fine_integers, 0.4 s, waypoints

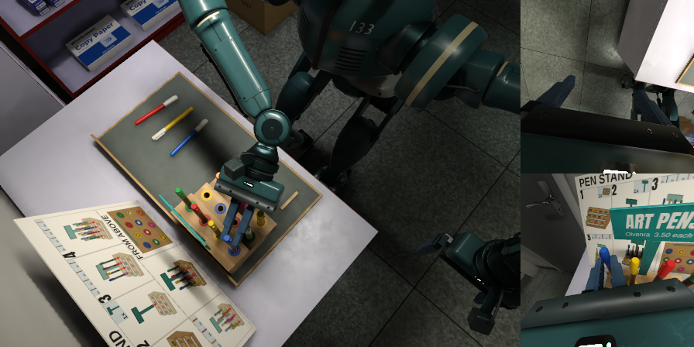R 565 147 206, 83 30 -47, 34 -94 0, 13. L 337 473 188, 0 0 -100, 0 -100 0, 110. Base. Camera 598 267 824, -24 -25 -94, -70 72 -2
56508,14657,20617,-25186,-4372,-15028,1304,33747,47348,18803,-31408,-34,-21,11000,0,0,0

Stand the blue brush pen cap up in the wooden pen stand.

56453,14655,19565,-25184,-4374,-15028,34,33734,47333,18829,-31405,-32,-17,11000,-12,-12,0
